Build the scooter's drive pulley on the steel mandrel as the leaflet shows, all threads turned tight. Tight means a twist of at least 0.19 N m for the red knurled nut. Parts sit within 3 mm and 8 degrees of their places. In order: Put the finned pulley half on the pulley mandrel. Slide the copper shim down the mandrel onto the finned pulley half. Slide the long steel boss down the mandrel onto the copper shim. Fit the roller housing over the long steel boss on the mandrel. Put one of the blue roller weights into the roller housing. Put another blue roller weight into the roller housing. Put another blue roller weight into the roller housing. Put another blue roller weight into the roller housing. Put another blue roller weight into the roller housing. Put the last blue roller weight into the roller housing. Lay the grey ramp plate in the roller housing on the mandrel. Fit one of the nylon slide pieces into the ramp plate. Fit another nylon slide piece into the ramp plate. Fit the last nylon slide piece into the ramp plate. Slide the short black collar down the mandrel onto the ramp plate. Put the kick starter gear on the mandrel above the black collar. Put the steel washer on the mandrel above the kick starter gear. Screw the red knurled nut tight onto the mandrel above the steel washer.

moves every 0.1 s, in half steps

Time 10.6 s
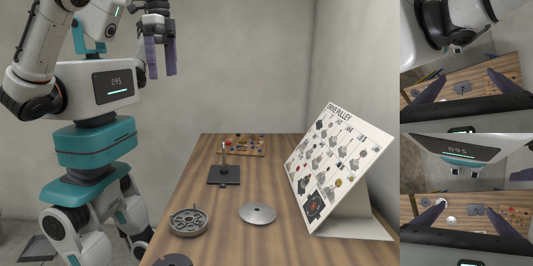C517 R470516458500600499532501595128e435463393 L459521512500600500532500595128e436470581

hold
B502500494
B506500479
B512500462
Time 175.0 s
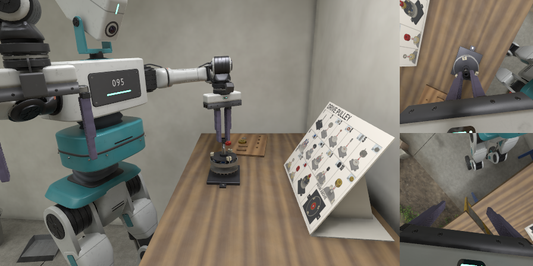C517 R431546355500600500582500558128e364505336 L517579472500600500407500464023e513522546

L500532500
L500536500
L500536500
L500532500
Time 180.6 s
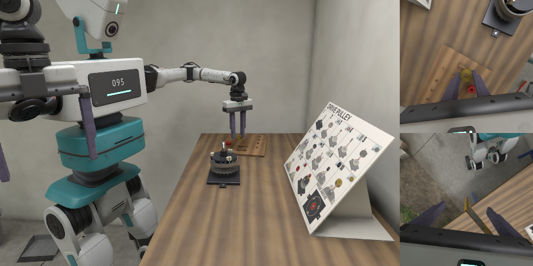C517 R431546355500600500582501558128e364505336 L537594528501600500407501464037e483522580

L462462399
L464462400
L464460400e555508454
L464460400e558504445
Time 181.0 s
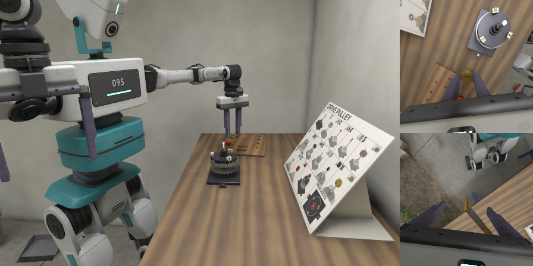C517 R431546355500600500582501558128e364505336 L529585506500600500407500464037e494525572

L465460398e562502433
L462462399e561500426
L464462400e558496420
L468466409e550494418
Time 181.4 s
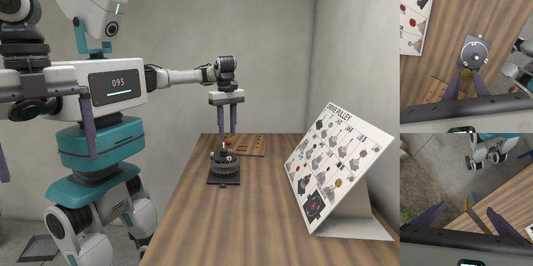C517 R431547355500600500582501558128e364506336 L521577483500600501407501464037e508525555

L473474423e538494432
L482498452
L492516480
L498514495
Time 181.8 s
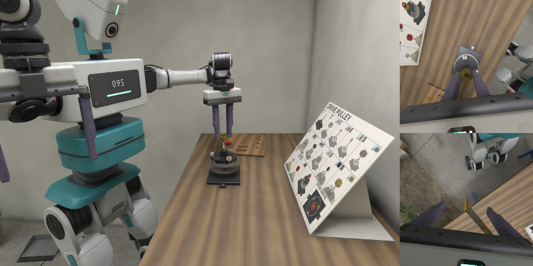C517 R431546355500600500582500558128e364506336 L517575472500600500407500464037e513525545

hold
hold
hold
L500508500
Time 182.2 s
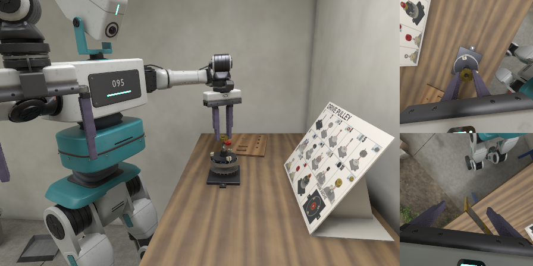C517 R431546355500600500581500558128e364506336 L517576472500600500407500464037e513525545

L500518500
L502524501
L502526501
L500526500
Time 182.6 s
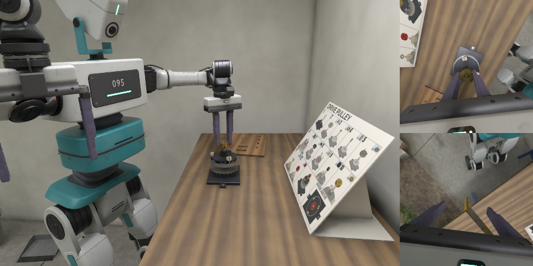C517 R431546355500600500582500558128e364506336 L517581472500600500407500464037e513527546

L500526500
L501524498
L500520500500500500510
L498512499500500500507
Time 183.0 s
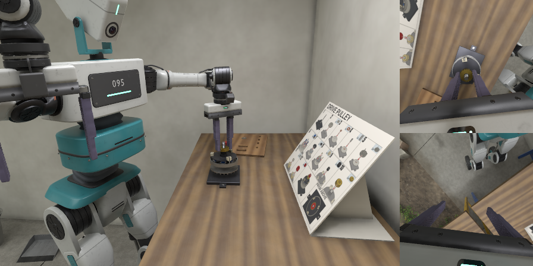C517 R431546355500600500582500558128e364506336 L517587472500600500407500464037e512529546

hold
hold
hold
hold
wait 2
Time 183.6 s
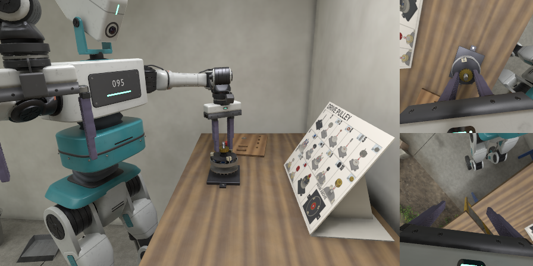C517 R431546355500600500582500558128e364506336 L517587472500600500407500464044e512529546

L502488501
L501472503
L503450511
L509440525
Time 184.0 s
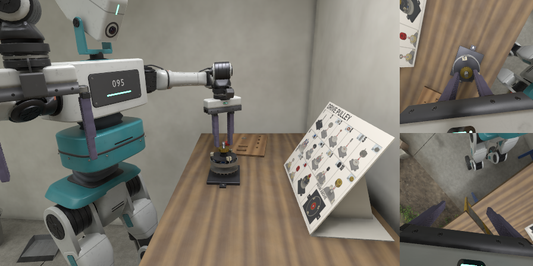C517 R431546355500600500582500558128e364506336 L517581473500600500407500464044e512527547

L520462556
L530494586500500500488
L533518601
L535528602
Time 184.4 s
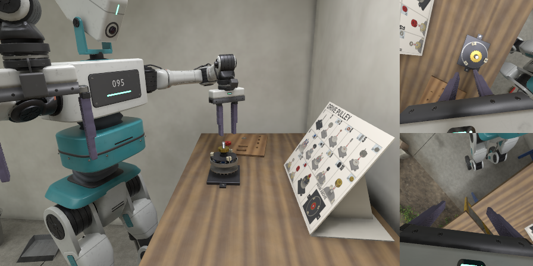C517 R431546355500600500581500558128e364506336 L523577490500600500407500464044e504525561

L534532599
L534532599
L534532599
L534532599
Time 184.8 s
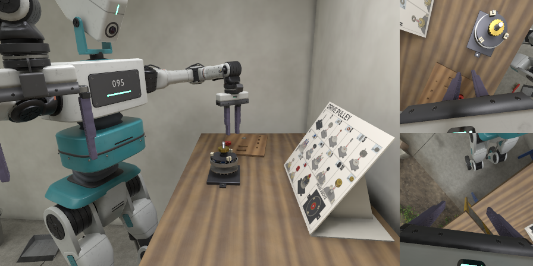C517 R431546355500600500582500558128e364506336 L531584512500600499407500464032e491524575

L534532599
L534532599
L534532599
L535532597
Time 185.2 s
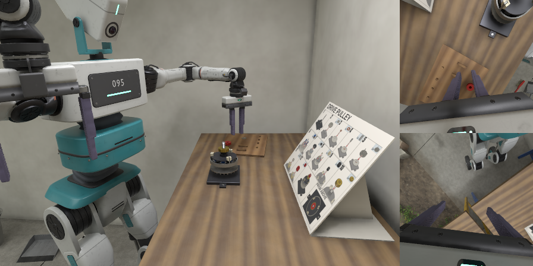C517 R431546355500600500582500558128e364506336 L537591531500600500407500464032e481522582

L535532597
L534532599
L534532599
L533530596
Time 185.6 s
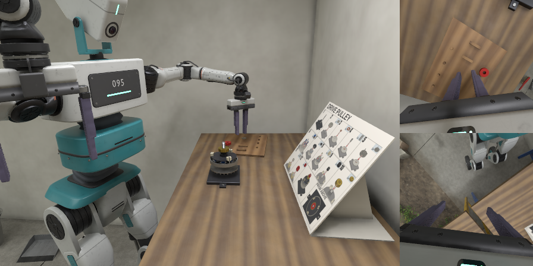C517 R431546355500600500582500558128e364506336 L546599556500600499407500464032e477520584

L531528588
L526524575
L518518552
L513510532
